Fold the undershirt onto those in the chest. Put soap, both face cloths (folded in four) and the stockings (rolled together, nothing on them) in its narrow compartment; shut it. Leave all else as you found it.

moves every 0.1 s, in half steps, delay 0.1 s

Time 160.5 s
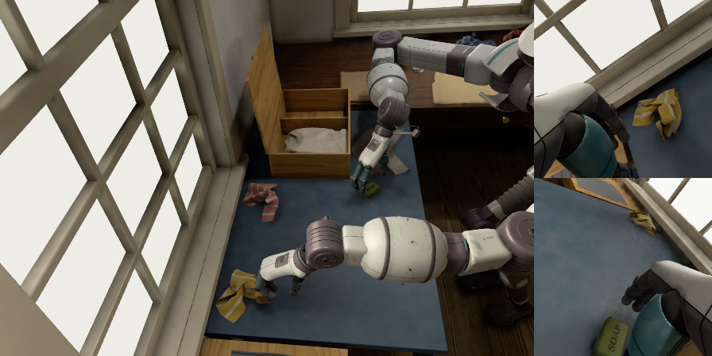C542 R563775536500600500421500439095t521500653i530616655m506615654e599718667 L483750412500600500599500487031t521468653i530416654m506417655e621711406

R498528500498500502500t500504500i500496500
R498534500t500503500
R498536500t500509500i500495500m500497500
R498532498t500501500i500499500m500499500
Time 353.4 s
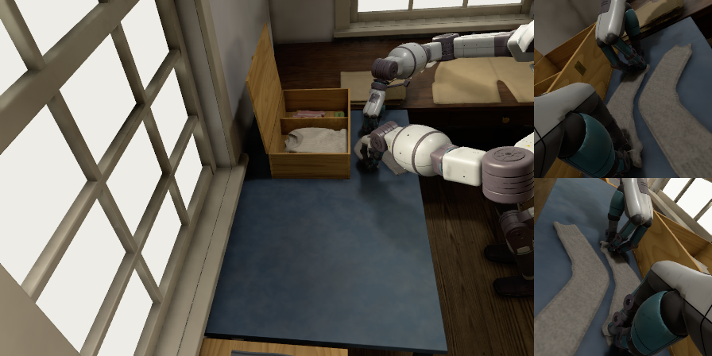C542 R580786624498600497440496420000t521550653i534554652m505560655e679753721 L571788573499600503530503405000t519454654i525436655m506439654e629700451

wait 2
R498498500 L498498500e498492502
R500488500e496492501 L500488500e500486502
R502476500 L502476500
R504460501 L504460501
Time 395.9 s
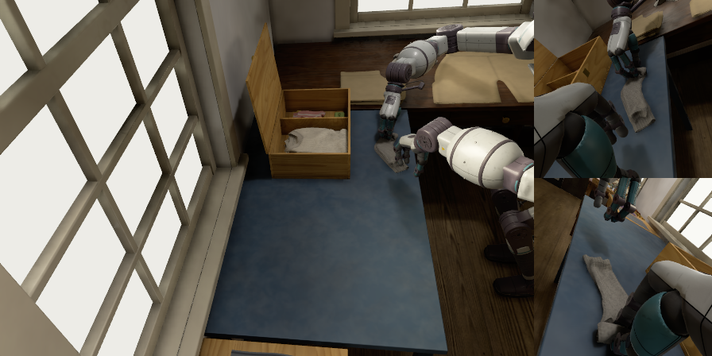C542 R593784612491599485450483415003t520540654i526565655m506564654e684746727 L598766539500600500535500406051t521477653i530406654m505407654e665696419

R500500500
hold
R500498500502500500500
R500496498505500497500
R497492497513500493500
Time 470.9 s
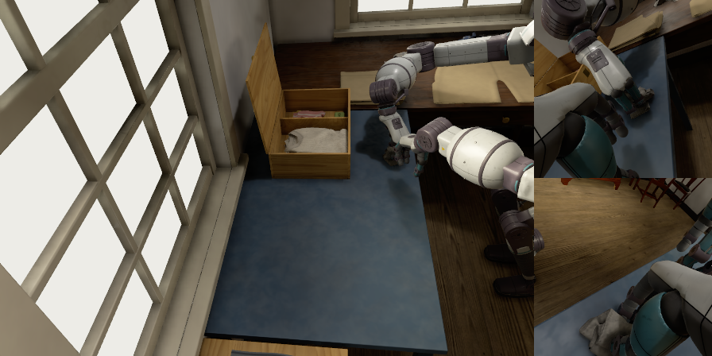C542 R594782580496599512532513406012t521538654i530572655m506570655e643745689 L598766539500600500535500406051t521477653i530406654m505407654e665696419

hold
R500502500500500500500
hold
hold
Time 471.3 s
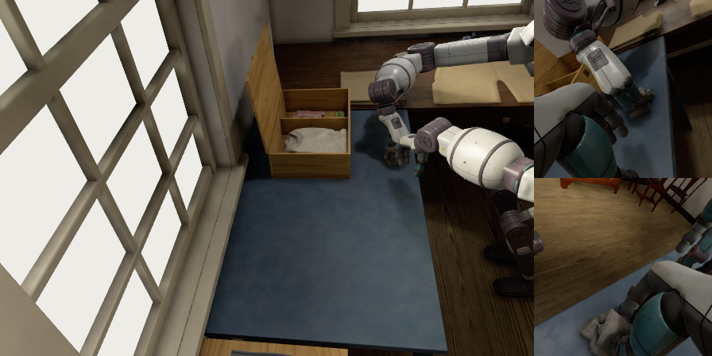C542 R594782580496599511533512406012t521538654i530572655m506570655e643745689 L598766539500600500535500406051t521477653i530406654m505407654e665696419

hold
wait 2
R498486500504502501500
R497470505509502502500t500508498i499495499m500498499
R496448509511506504500t501516496i499489497m500495498
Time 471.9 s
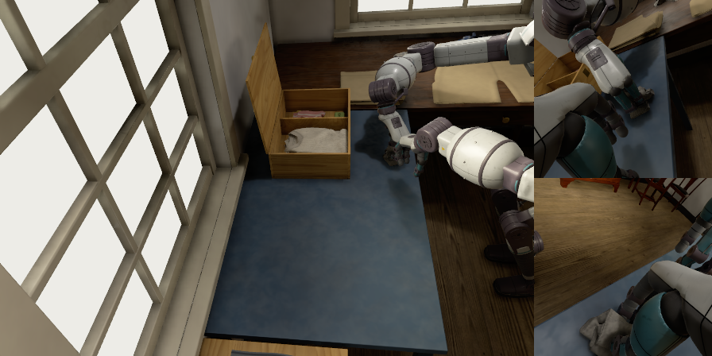C542 R593779581495599514532515406011t521539653i530571655m506569655e642743689 L598766539500600500535500406051t521477653i530406654m505407654e665696419

R495436513511510504500t502525492i499484494m500492496e487450505
R492426520509520502500t503526491i499483493m501491496
R492430526504528501500t503526491i499483493
R492440526500534500500
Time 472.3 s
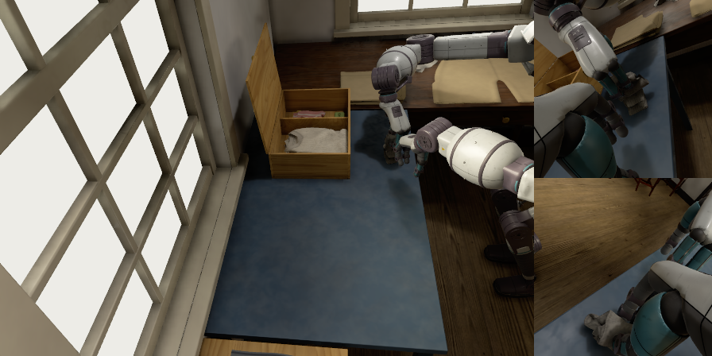C542 R593767584495598520522521405006t520541653i529569654m506568654e640736690 L598766539500600500535500406051t521477653i530406654m505407654e665696419

R491452525500536500500
R491460523500536498500m500491496
R491464523500536500500i500483493
R491468523500534500500t505526490e514474526
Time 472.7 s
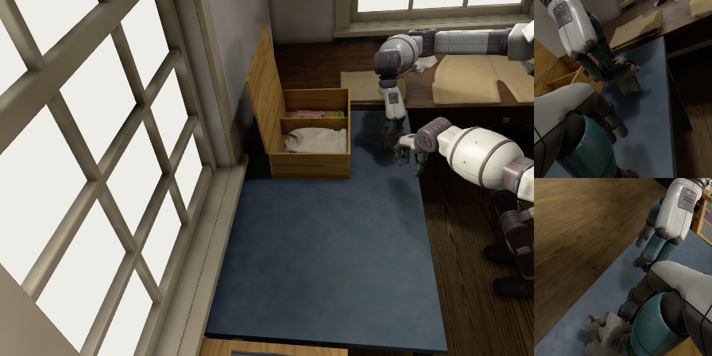C542 R591758589501598520498520402006t519542653i529568654m506568654e642731695 L598766539500600500535500406051t521477653i530406654m505407654e665696419

R491470525500534500500
R490470527500536500500t505527491
R490470527500536500500
R490468527502534500500
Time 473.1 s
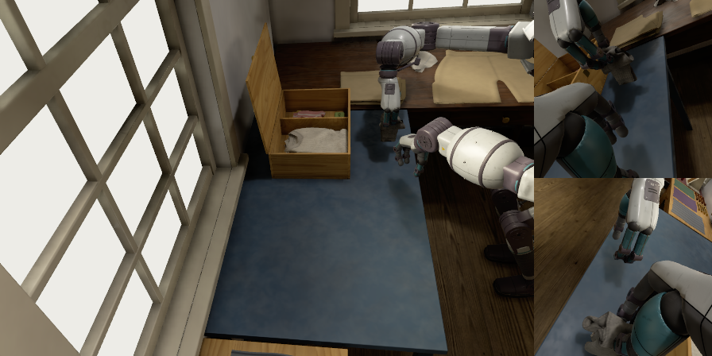C542 R589751594506598520474520406005t518542653i530568654m506568654e645726700 L598766539500600500535500406051t521477653i530406654m505407654e665696419

R489470525502534500500m501490496
R488472527500536500500
R486472528500536502500i499483493
R486472528500534502500
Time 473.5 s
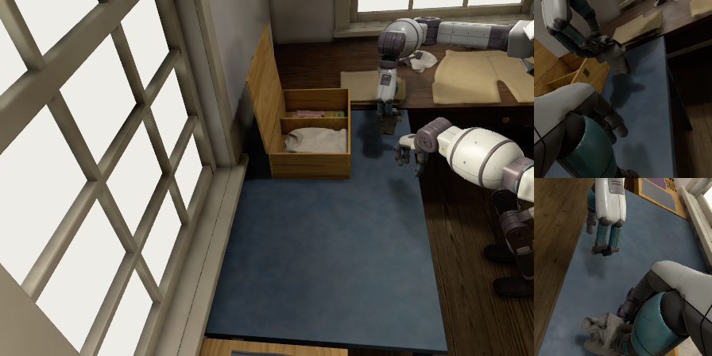C542 R587745600511598517449520416005t517542653i530567654m506568655e648722705 L598766539500600500535500406051t521477653i530406654m505407654e665696419

R488472527502534500500t507527490e509474514
R488476527502536500500m500489495e512474518
R488476527500536500500
R486478528500534500500
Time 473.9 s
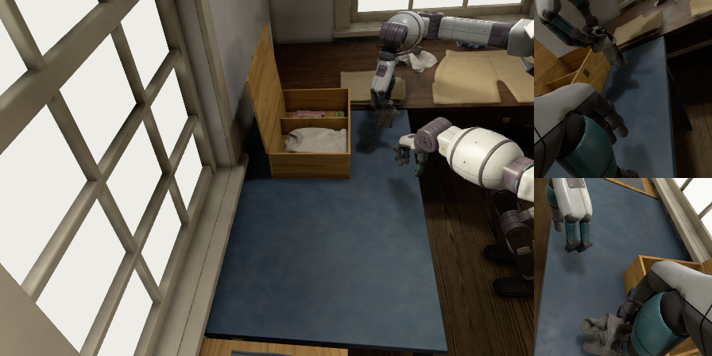C542 R585740604514598515432521429005t517542653i530567654m505568655e650718707 L598766539500600500535500406051t521477653i530406654m505407654e665696419

R486478530500534500500
R484480528502536502500
R486482528502536500500
R486484528500536500500
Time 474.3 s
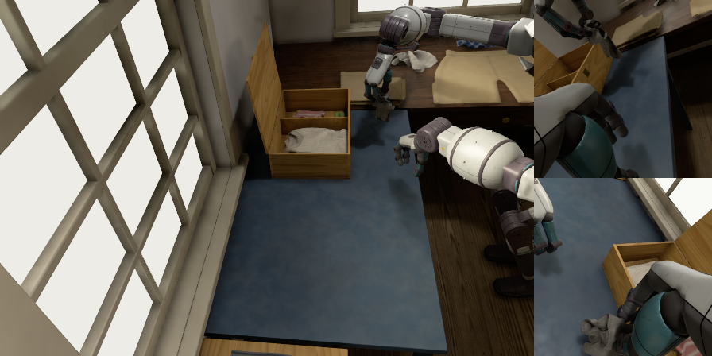C542 R582736610517598511417521448004t516542653i530566654m505568655e652715710 L598766539500600500535500406051t521477653i530406654m505407654e665696419

R486486530500534500500
R484488530502534502500e508482510
R484490528502534500500e506482507
R485494526502532500500e506488507
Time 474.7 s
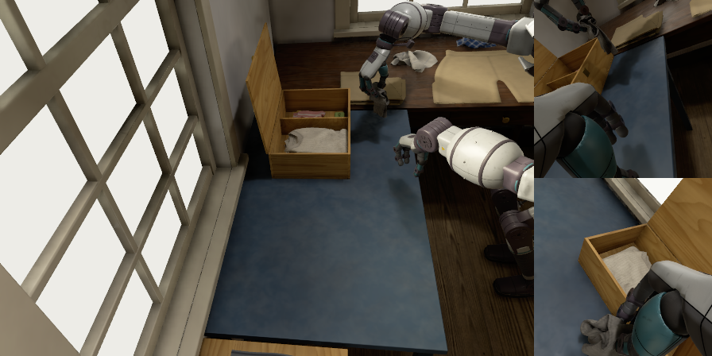C542 R580733616520598506407521469004t516542653i530566654m505568655e653712711 L598766539500600500535500406051t521477653i530406654m505407654e665696419

R488498521500526500500e502494502
R491500516500520502500e502496502
R492500512500514502500e503496503
Rt509527491
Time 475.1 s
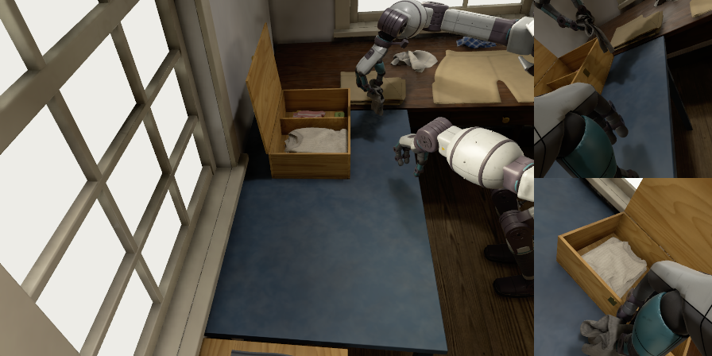C542 R577732620520598503403520486004t515542653i530566654m505568655e654710712 L598766539500600500535500406051t521477653i530406654m505407654e665696419

R498500500502502500500i499484494
hold
hold
Rt509528490m502488495
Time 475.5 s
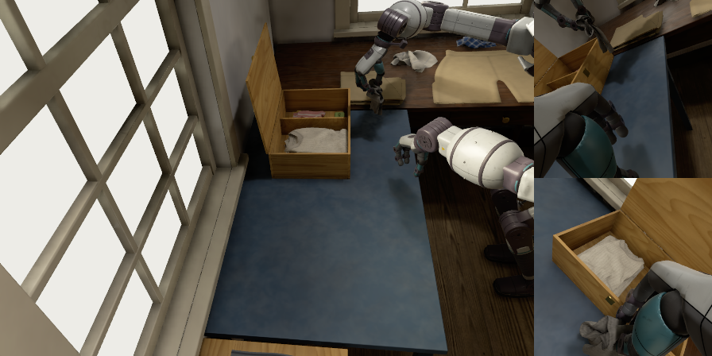C542 R577732620520598503403520488004t515542653i530565654m505568655e654710712 L598766539500600500535500406051t521477653i530406654m505407654e665696419

Ri498484493
hold
Ri499484493
Rt509529490
hold
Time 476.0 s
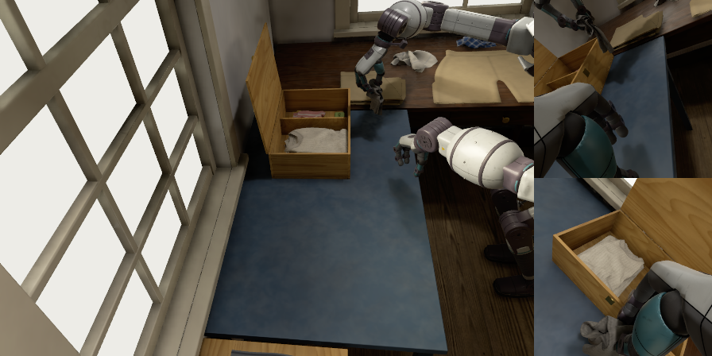C542 R577733620520598503403520488004t515542653i528565654m506568656e654710712 L598766539500600500535500406051t521477653i530406654m505407654e665696419

hold
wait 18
R492494512500504498500
R481486525500508498500
R468478540500512500500
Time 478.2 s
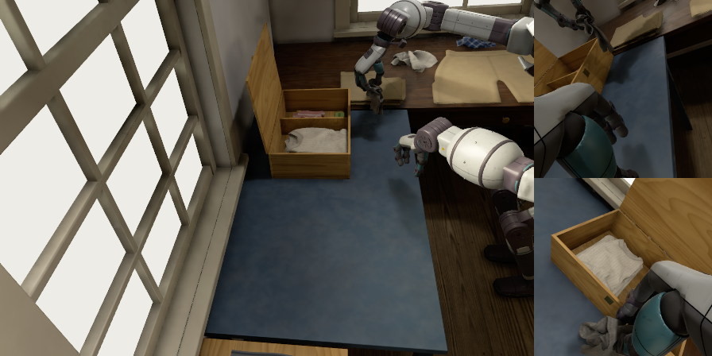C542 R576732621521598503403521489004t515542653i530564654m506568656e654710712 L598766539500600500535500406051t521477653i530406654m505407654e665696419

R458476550500516500500
R446476559500518500500
R434478564500518500500
R428486563500516502500e492486492
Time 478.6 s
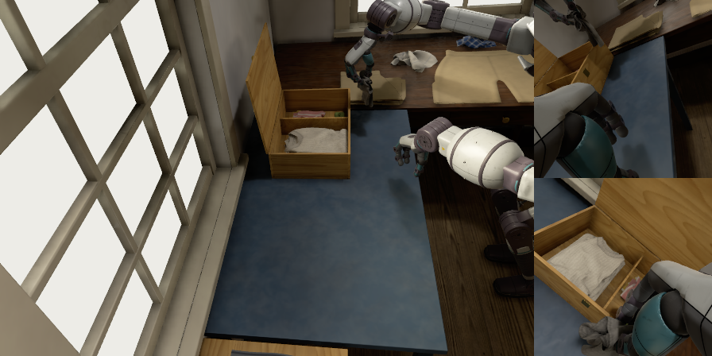C542 R567727632521598500402521500004t515542653i530564654m506568656e655708712 L598766539500600500535500406051t521477653i530406654m505407654e665696419

R424494562502514502500e489486488
R423500558502512502500e484490483
R420502557500512502500e479494478
R417506551500510502500e478494476
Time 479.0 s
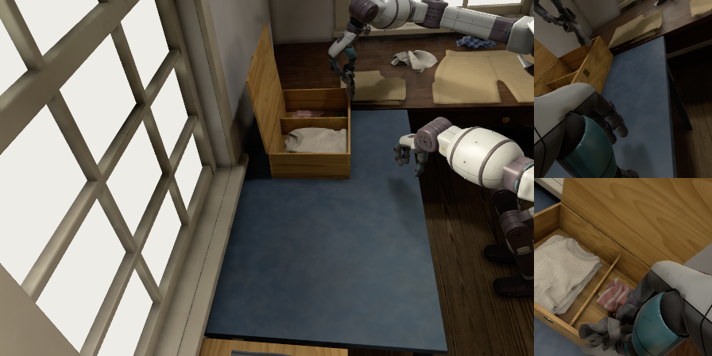C542 R550725645522598497403522510004t514542653i530564654m506568656e651705709 L598766539500600500535500406051t521477653i530406654m505407654e665696419

R413508544500508502500 Le498494502
R411516532
R410526520
R421550511
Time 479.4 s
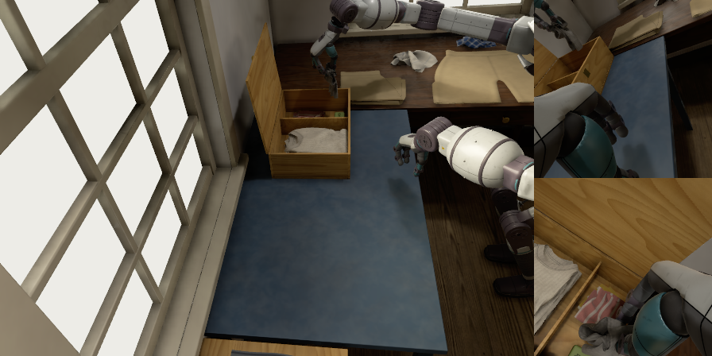C542 R533728653522598496403522513004t514542653i530564654m506568656e644704700 L598766539500600500535500406051t521477653i530406654m505407654e665695419

R434566508
R459572507
R478568503
R492552502
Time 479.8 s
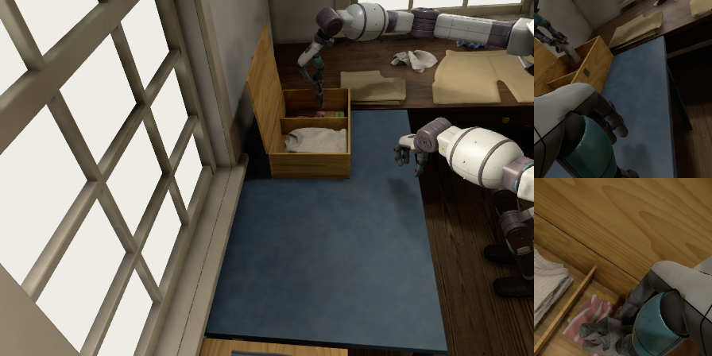C542 R523740654522598496403522513004t514542653i530564654m506568656e640708695 L598766539500600500535500406051t521477653i530406654m505407654e665695419

R500538498
R500520498
hold
hold
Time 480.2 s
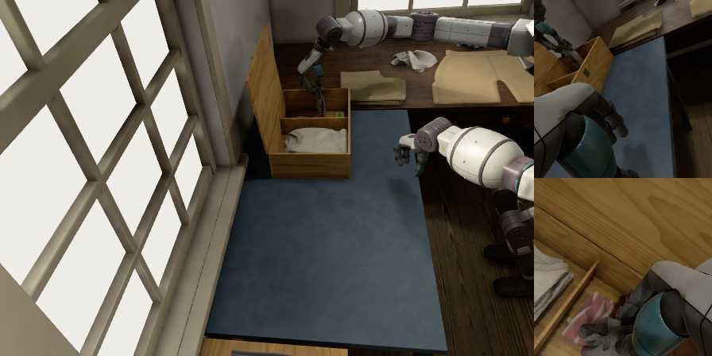C542 R522746654521598497403521513004t514542653i530564654m506568656e640713695 L598766539500600500535500406051t521477653i530406654m505407654e665695419

hold
hold
hold
hold
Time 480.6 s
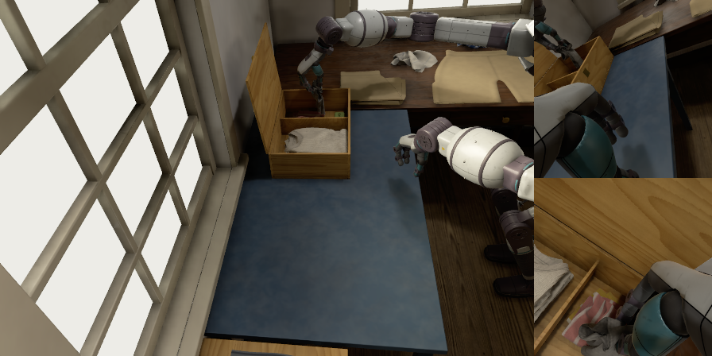C542 R522746654521598497403521513003t514542653i530564654m506568656e640713695 L598766539500600500535500406051t521477653i530406654m505407654e665695419

hold
hold
hold
hold
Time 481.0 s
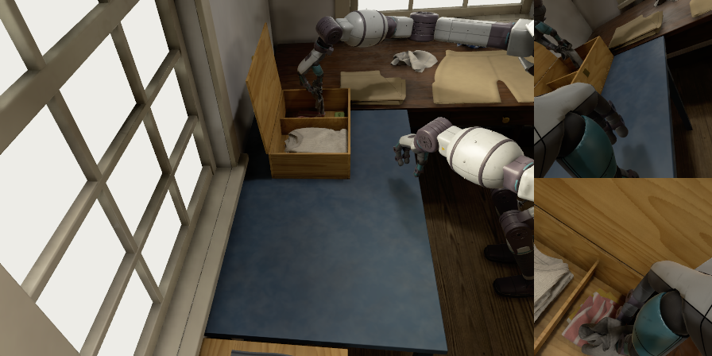C542 R522746654521598497403521513003t514542653i530564654m506568656e640713695 L598766539500600500535500406051t521477653i530406654m505407654e665695419

hold
hold
hold
hold
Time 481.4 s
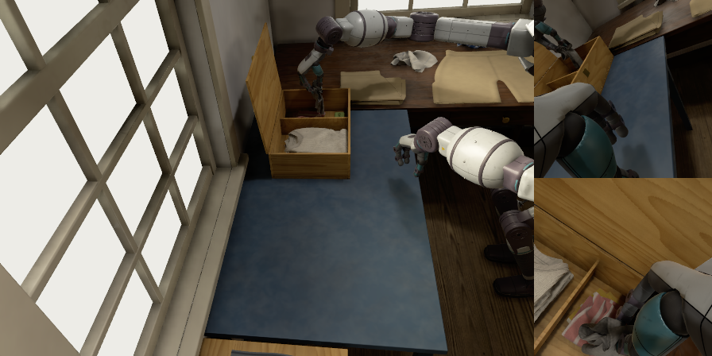C542 R522746654521598497403521513003t514542653i530564654m506568656e640713695 L598766539500600500535500406051t521477653i530406654m505407654e665695419

hold
hold
hold
hold
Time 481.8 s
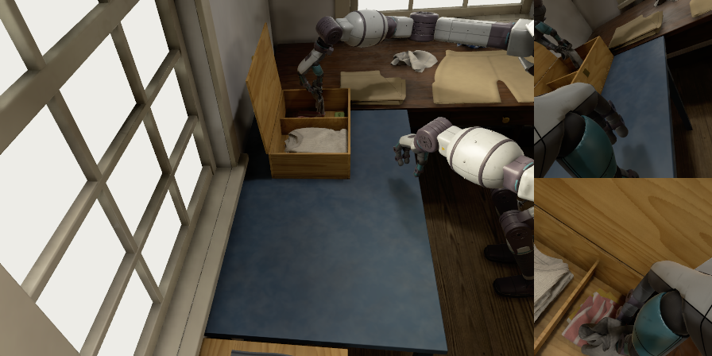C542 R522746654521598497403521513003t514542653i530564654m506568656e640713695 L598766539500600500535500406051t521477653i530406654m505407654e665695419

hold
hold
hold
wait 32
R494504501
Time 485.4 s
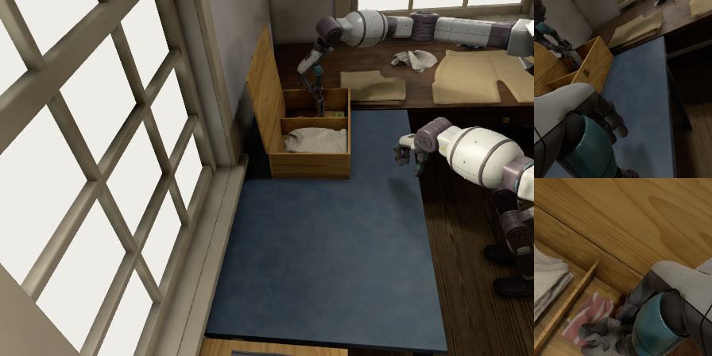C542 R522746654521598497403521513003t514542653i530564654m506568656e640713695 L598766539500600500535500406051t521477653i530406654m505407654e665695419

R486508503
R476516503
R472524502e487500480
R478536501
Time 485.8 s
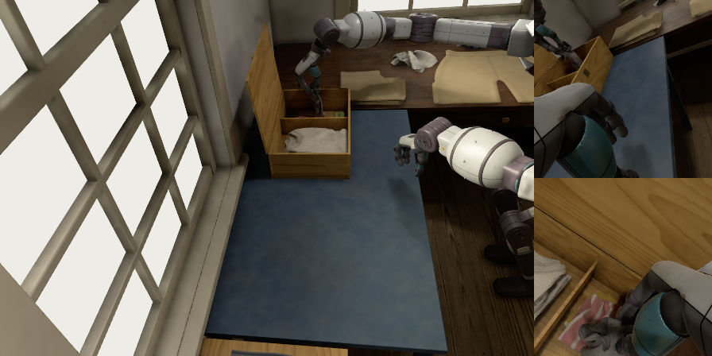C542 R519748655521598496403521513003t514542653i530564654m506568656e639713693 L598766539500600500535500406051t521477653i530406654m505407654e665695419

R488544503
R500548500502500498500
R510546500501500496500
R523538495498500490500
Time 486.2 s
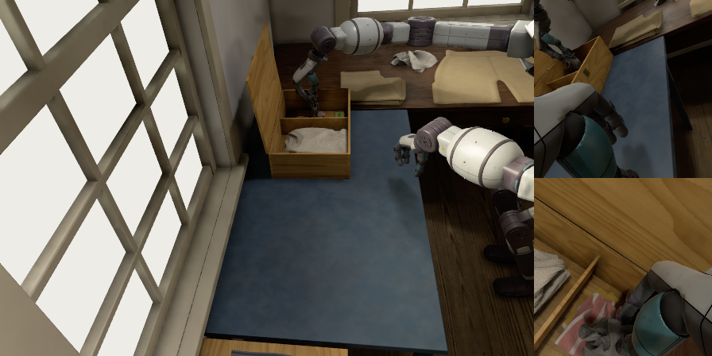C542 R518758655523597497404523513003t514542653i530564654m506568656e638717691 L598766539500600500535500406051t521477653i530406654m505407654e665695419

R534534495497500486500
R538528496498500482500
R540526495498500482500
R538524496498500480500
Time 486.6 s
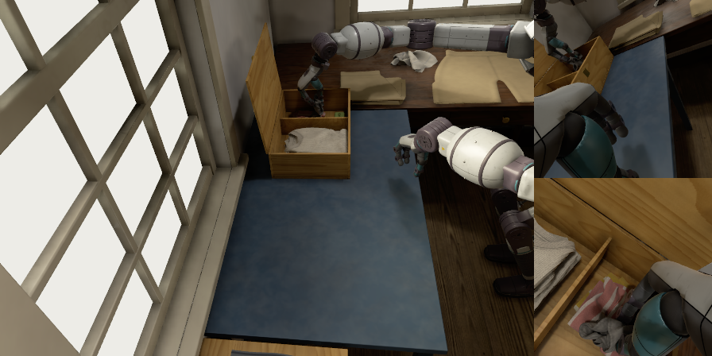C542 R525764654533594495406533513003t514542653i530564654m506568656e639720692 L598766539500600500535500406051t521477653i530406654m505407654e665695419

R534524497498500480500e497500497
R528522496498500480500
R524520497498502482500
R520518498498500482500
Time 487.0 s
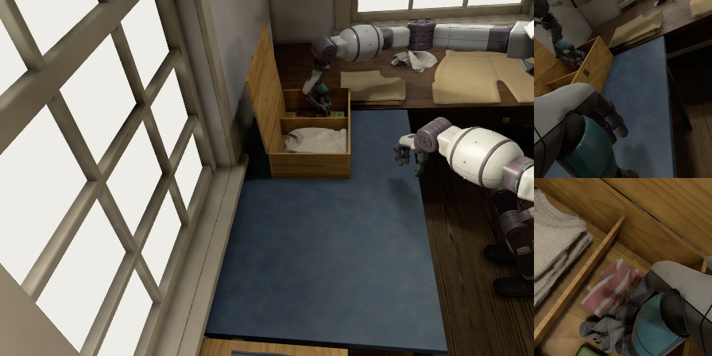C542 R531768653543590494411544512003t514542653i530564654m506568656e639720692 L598766539500600500535500406051t521477653i530406654m505407654e665695419

R514514499498500484500
R510510498499500488500
R506508499
R502504500499500496500
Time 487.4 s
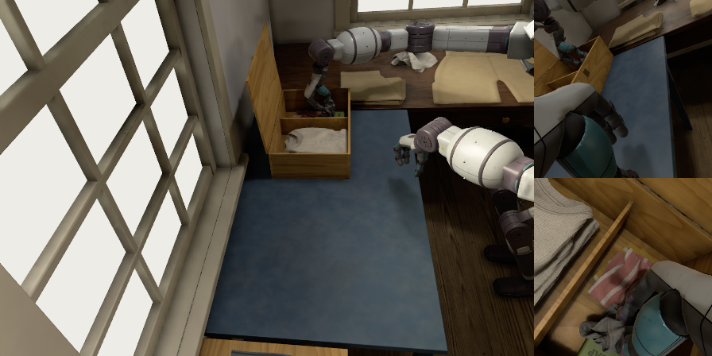C542 R534771653552585493415552512003t514541653i530563654m506568656e637721689 L598766539500600500535500406051t521477653i530406654m505407654e665695419

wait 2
R500500500
hold
R500504500
R500510500
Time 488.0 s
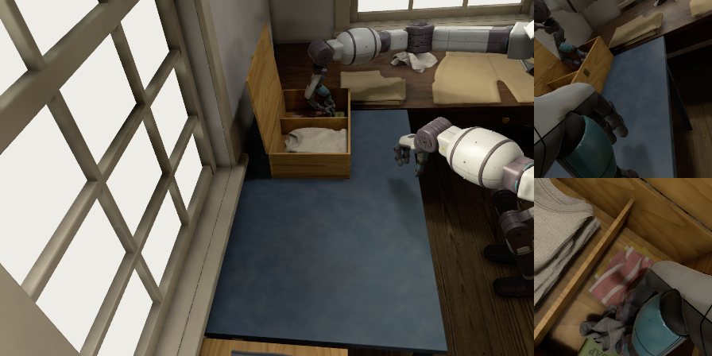C542 R534771653552585493416553511003t514541653i530563654m506568656e637721688 L598766539500600500535500406051t521477653i530406654m505407654e665695419

R500516500
R498520500
R494520501
R492518502500500502500
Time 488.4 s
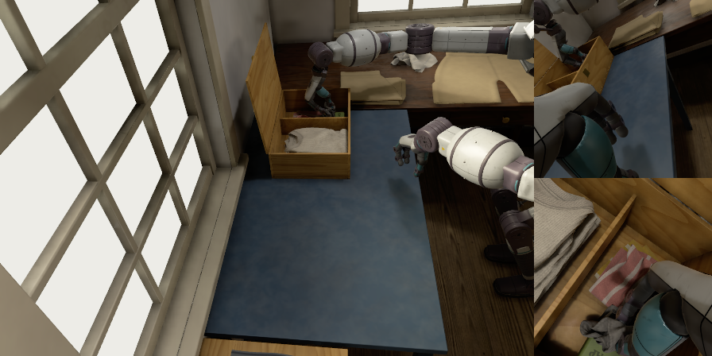C542 R534774653552585492416553511003t514541653i530563654m506568656e636723688 L598766539500600500535500406051t521477653i530406654m505407654e665695419

R490514500502500508500
R492510500504500518500
R492508502504500526500
R497508503503500530500
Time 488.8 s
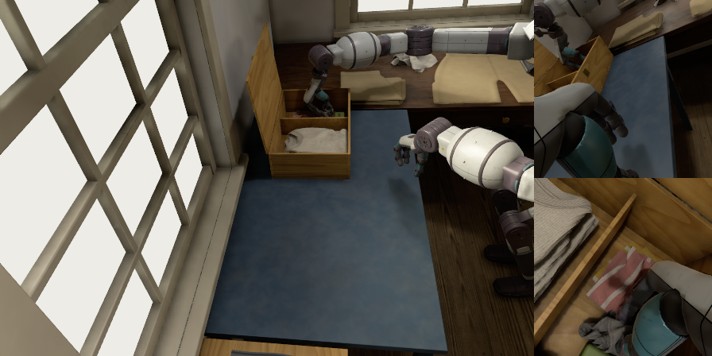C542 R532777653548588494413548512003t514541653i530563654m506568656e637725689 L598766539500600500535500406051t521477653i530406654m505407654e665695419

R498506502503500534500e539510557
R502506500503500534500
R504504499503500532500m500488494
R506506499502500528500
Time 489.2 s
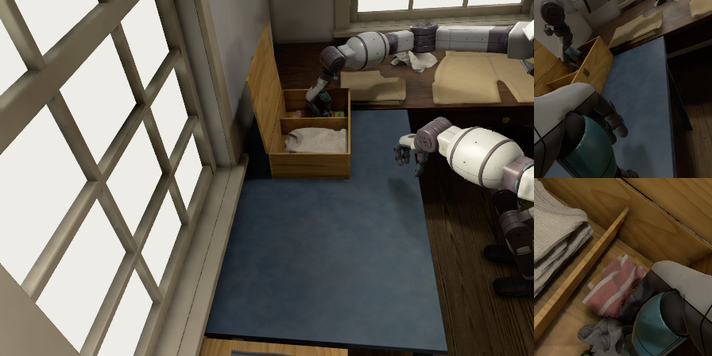C542 R531778653527596497405527513003t514542653i530564654m506568656e645727700 L598766539500600500535500406051t521477653i530406654m505407654e665695419

R504504499503500522500
hold
hold
hold
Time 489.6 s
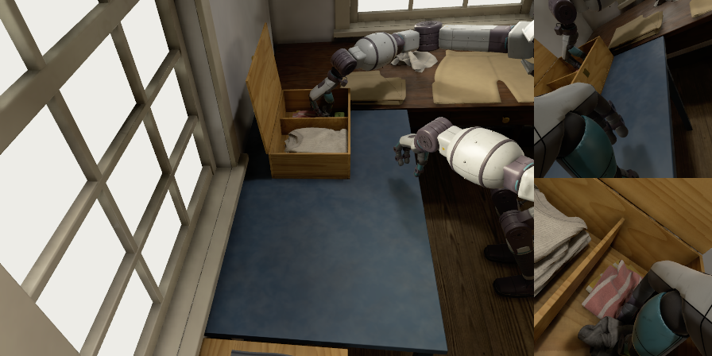C542 R531779653512599499402512513003t514542653i530564654m505568656e651729706 L598766539500600500535500406051t521477653i530406654m505407654e665695419

hold
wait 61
R500502500499500504500t510527491i499486494m501489495
R500500500500500508500t508514496i499498498m501499497
R500500502500500510500t507496500i499513500m500512499
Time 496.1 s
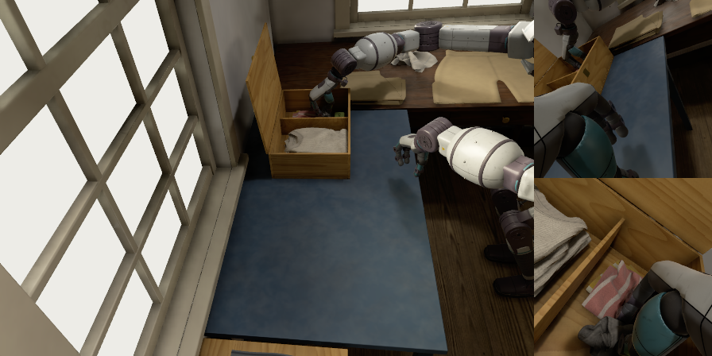C542 R531779653511599499402511513003t514542653i531564654m505568656e651730706 L598766539500600500535500406051t521477653i530406654m505407654e665695419

R500500502500500510500t507487501i499519501m500514499
R500502500500500510500t506485501i499517500m500514499
R500500500502500510500t504486500i500516499m500511499
R498500498502500510500t502491500i500507500m500505500
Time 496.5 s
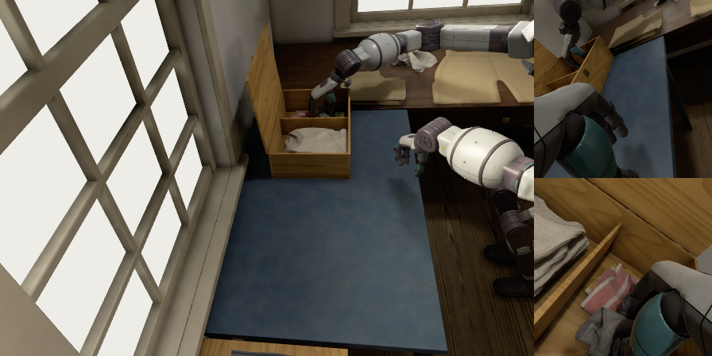C542 R531778653504600499401504513028t521533653i530581655m506582655e654731709 L598766539500600500535500406051t521477653i530406654m505407654e665695419

R496498501502500510500t502495499i500502500
R496500501500502510500
R496498501500500510500
R496498501500500510500t500501500
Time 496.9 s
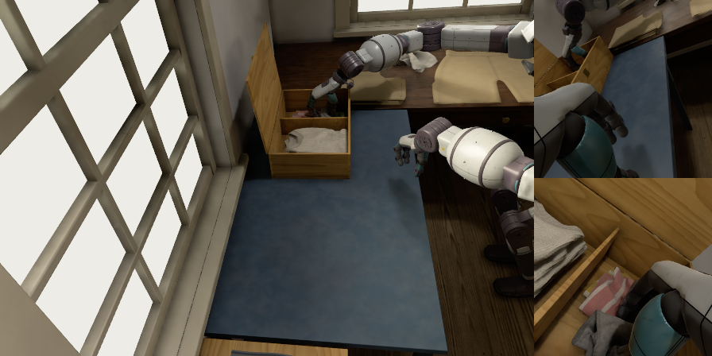C542 R530778653497600500401497514042t523524653i530588654m506587655e656732710 L598766539500600500535500406051t521477653i530406654m505407654e665695419

R496496501502500510500t499502501
R496498501502500510500t499504501
R496500499500500510500t498504501e508498508
R498500500500500508500t499504500
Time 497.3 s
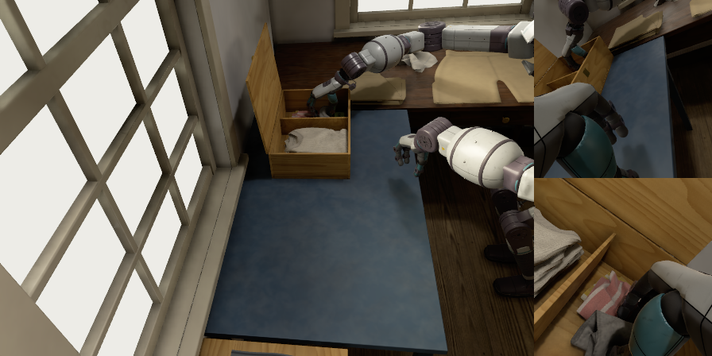C542 R529777653490600502401490513041t523525653i530587654m506587655e657733712 L598766539500600500535500406051t521477653i530406654m505407654e665695419

R500500502501500506500t499503500
Rt499503500
hold
R500500500
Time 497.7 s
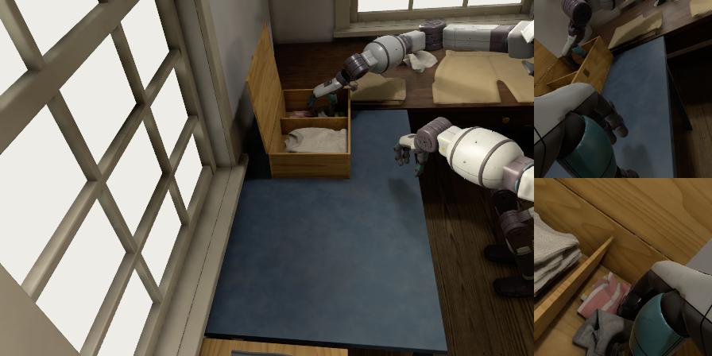C542 R528777653486599502402486513037t521529653i530587654m506587655e659733713 L598766539500600500535500406051t521477653i530406654m505407654e665695419

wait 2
R498500500501500504500t500497499i500502500m500503499
R496498501500500508500t500492499i500506500m500506500
R496498501500500510500t500489499i500507500m500508500
R496496501500500510500t501490499
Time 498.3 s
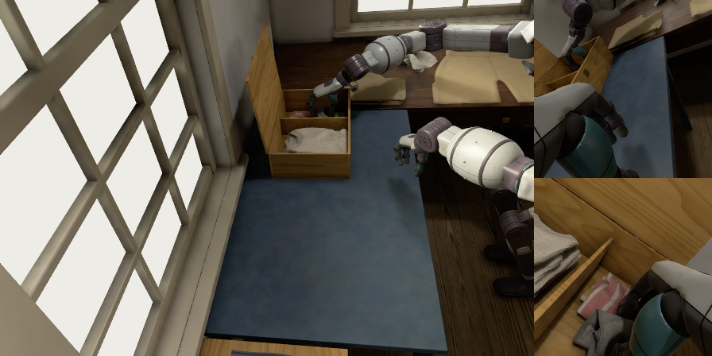C542 R528777653484599502402484513041t521528653i530589654m506589654e659733713 L598766539500600500535500406051t521477653i530406654m505407654e665695419

R496496499502500508500t501495500m500503500
R496496499501500506500t500500501
R496494499t500502501
R498492500
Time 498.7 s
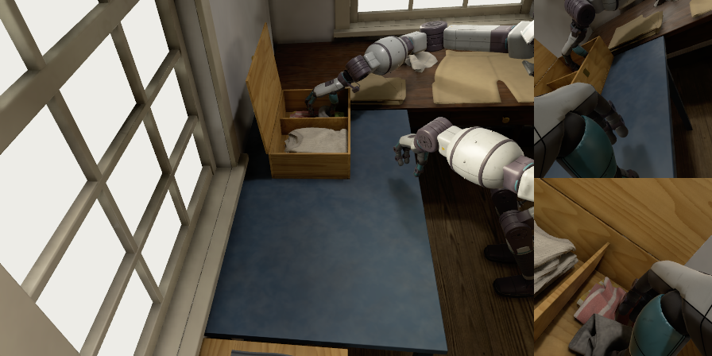C542 R527776654478597503403478513054t521519653i530594654m506595655e660734714 L598766539500600500535500406051t521477653i530406654m505407654e665696419

R498486500500500498500
R500486500499500496500
R498484500499500494500
R496482501500500492500
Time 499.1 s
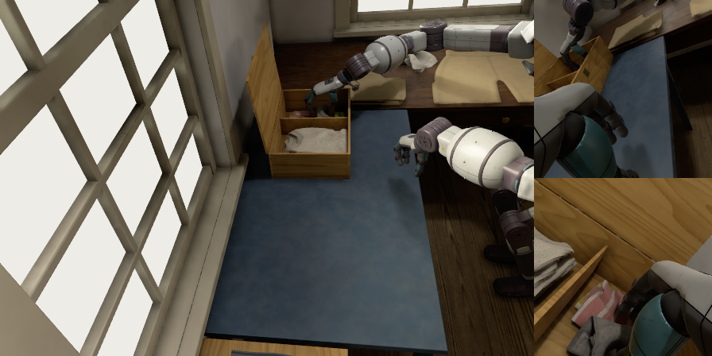C542 R527774654479598503403479513053t521521653i530594654m506595655e660733714 L598766539500600500535500406051t521477653i530406654m505407654e665695419

R496476499499500488500
R496472499499500486500
R494468501498500484500
R494466501498500480500
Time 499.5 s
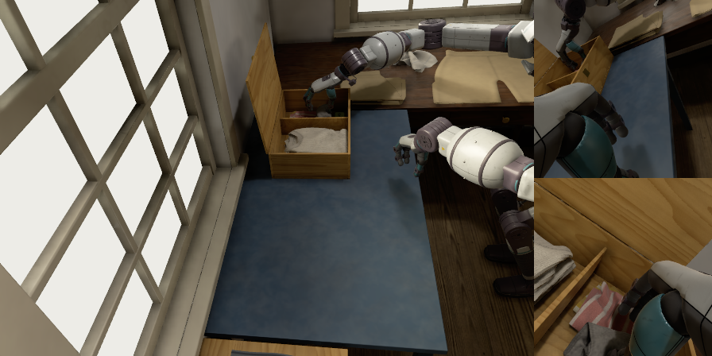C542 R526770654486599502402486513053t521521653i530594654m506595655e657730712 L598766539500600500535500406051t521477653i530406654m505407654e665695419

R494460501498500480500e473464479
R494458501498500480500e472464477
R496460501498500482500e475466479
R498466498498500484500
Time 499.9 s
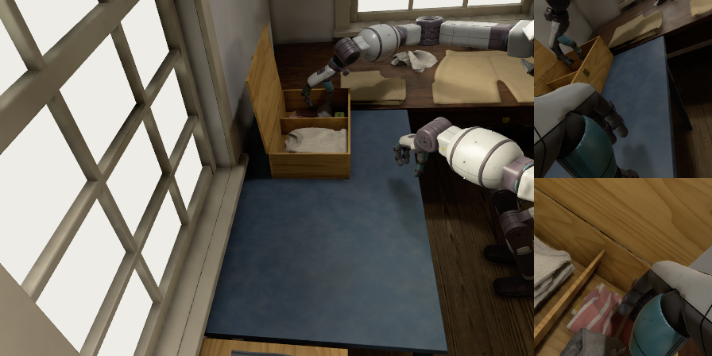C542 R526762654500600500401500514053t521521653i530594654m506595655e652724708 L598766539500600500535500406051t521477653i530406654m505407654e665695419

R498480500
hold
hold
hold
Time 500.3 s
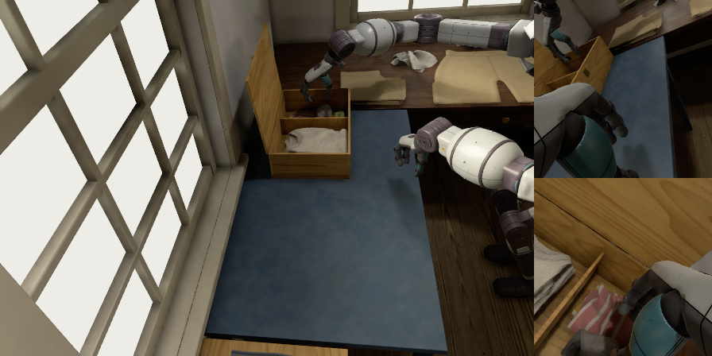C542 R526758654507600499401507513053t521521653i530594654m506595655e649720705 L598766539500600500535500406051t521477653i530406654m505407654e665696419

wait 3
R500484500500500502500t500504500i500497500m500496500
R500468500499500504500t500505500i500495500m500495500
R498444498500500508500t500505500m500495500
R497432497501500512500t500502500i500499500m500499500
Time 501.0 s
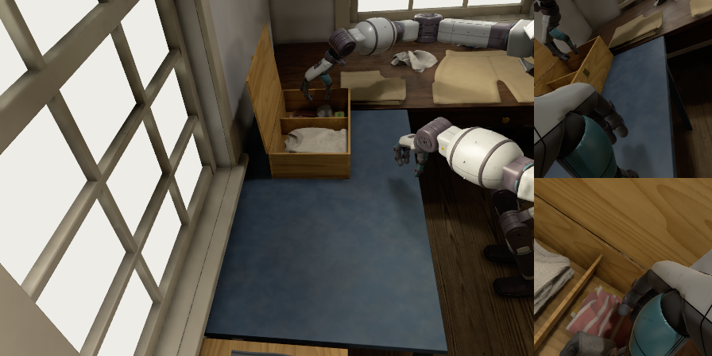C542 R526755654505600499401505513048t521523653i530592654m506592654e649719706 L598766539500600500535500406051t521477653i530406654m505407654e665696419

R494414493503500516500t500509498i500495499m500497499e503470505
R492410493504500518500t500502500i500499500m500499500e503466505
R488404492502500520500t500504500i500497500m500498500e501462504
R486408491502500520500t500497501i500501501m500500501e500468502
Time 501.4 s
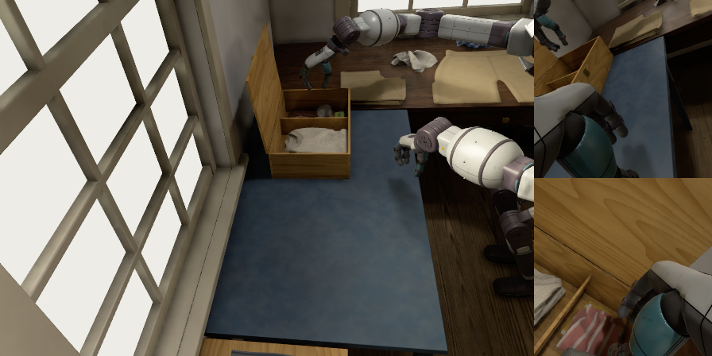C542 R524739653495600501401495514037t522530652i530587654m506589654e649714707 L598766539500600500535500406051t521477653i530406654m505407654e665695419

R481408490503500522500e498470498
R479408486503500524500e500472498
R476412485503500524500
R472412484504500526500
